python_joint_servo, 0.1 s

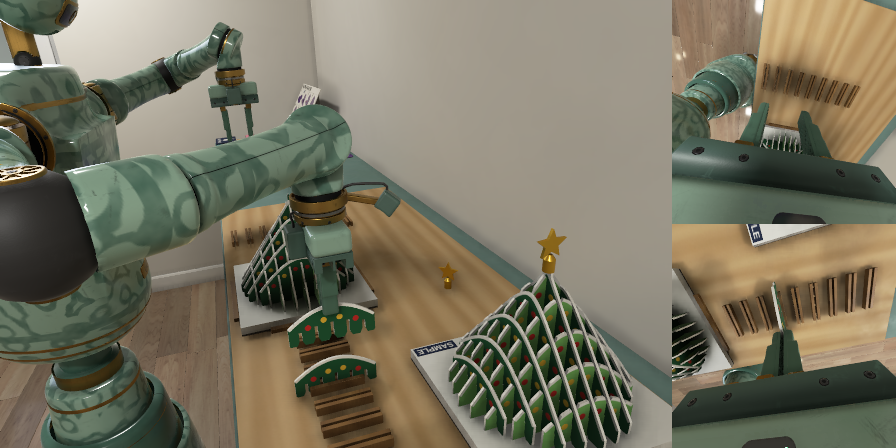R joints 92 68 -86 109 -128 110 6, 441 -353 155, 0 -1 -100, 0 -100 1, 2. L joints 112 64 -85 123 151 -127 16, 380 280 277, 0 0 -100, 100 0 0, 40. Torso joints 345. Base. Camera 347 -852 472, 20 90 -38, 97 -25 -8
right.servo_j([1.599, 1.182, -1.501, 1.907, -2.234, 1.924, 0.098])
right.gripper.move(0.002)
left.servo_j([1.952, 1.122, -1.490, 2.143, 2.630, -2.215, 0.273])
left.gripper.move(0.040)
torso.move(0.345)
base.move(0.000, 0.000, 0.000)

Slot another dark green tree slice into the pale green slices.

right.servo_j([1.643, 1.076, -1.516, 1.955, -2.222, 1.955, 0.237])
right.gripper.move(0.000)
left.servo_j([1.952, 1.123, -1.490, 2.143, 2.630, -2.214, 0.272])
